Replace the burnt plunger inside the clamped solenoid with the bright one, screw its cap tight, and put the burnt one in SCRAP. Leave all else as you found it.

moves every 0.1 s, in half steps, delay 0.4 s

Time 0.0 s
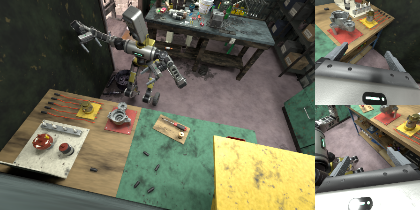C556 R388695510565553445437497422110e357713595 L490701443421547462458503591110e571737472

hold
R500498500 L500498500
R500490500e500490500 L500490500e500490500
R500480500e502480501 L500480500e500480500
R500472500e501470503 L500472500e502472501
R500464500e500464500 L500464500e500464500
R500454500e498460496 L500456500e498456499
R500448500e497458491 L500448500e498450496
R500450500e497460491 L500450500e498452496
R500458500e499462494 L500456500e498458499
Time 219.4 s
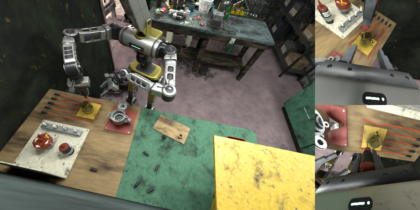C556 R400694395499600500401499486029e377642463 L422697405424562480475500597062e529665384

R500504500498520499500
R500504500498534499500
R501504498500540500500
R501504498500542500500
R501504498498542499500
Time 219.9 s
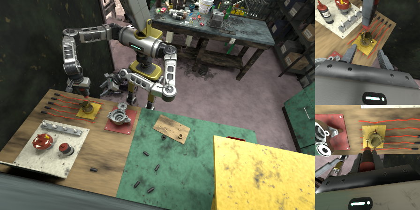C556 R400694395499600500400499498029e378642463 L422697405424562480475500597062e529665384

R500504500498542499500
R499504497498542499500e500496500
R499504497500542500500
R499504497500542500500
R500504500498544499500
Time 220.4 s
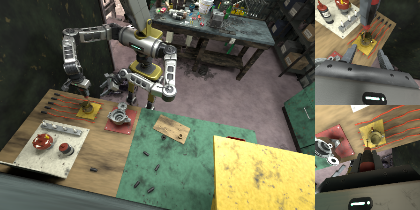C556 R400694395499600500405499530029e378641463 L422697405424562480475500597062e529665384

R500504500498544499500
R498504499498544499500
R499504497500544500500
R499504497500542500500
R501504498498530499500
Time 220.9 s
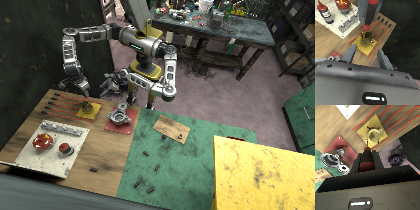C556 R400694395499600500420499560029e378640463 L422697405424562480475500597062e529665384

R498504499498516499500
hold
hold
R498504499498522499500
R499504497498540499500
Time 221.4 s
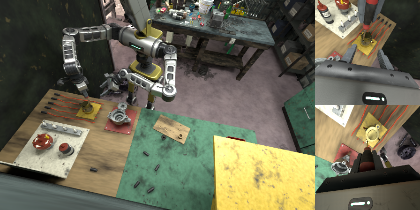C556 R400694395499600500439499579029e378640463 L422697405424562480475500597062e529665384

R499504497500548500500
R501504498500546500500
R500504500498532499500
hold
R498504499
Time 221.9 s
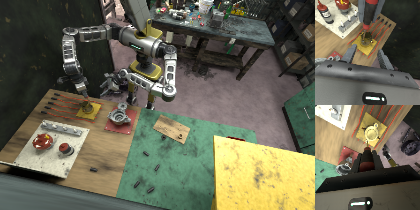C556 R400694395499600500451499587029e378640463 L422697405424562480475500597062e529665384

hold
R499504497500506500500
R498504499500496500500
R498502499500486500500
R500492500498486499500
